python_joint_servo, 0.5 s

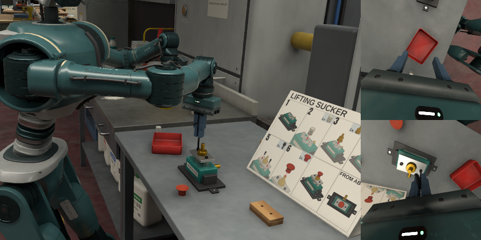R joints 88 3 -90 78 -91 90 -162, 455 62 141, -1 0 -100, -84 54 1, 4. L joints 37 68 -23 129 -90 102 -15, 350 276 188, 8 -19 -98, -91 -42 0, 64. Torso joints 436. Base. Camera 417 -1061 547, -2 95 -31, 100 4 5
right.servo_j([1.539, 0.045, -1.567, 1.358, -1.594, 1.566, -2.835])
right.gripper.move(0.004)
left.servo_j([0.653, 1.191, -0.409, 2.256, -1.575, 1.772, -0.257])
left.gripper.move(0.064)
torso.move(0.436)
base.move(0.000, 0.000, 0.000)

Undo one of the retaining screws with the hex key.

right.servo_j([1.548, 0.046, -1.560, 1.359, -1.587, 1.575, -2.715])
right.gripper.move(0.000)
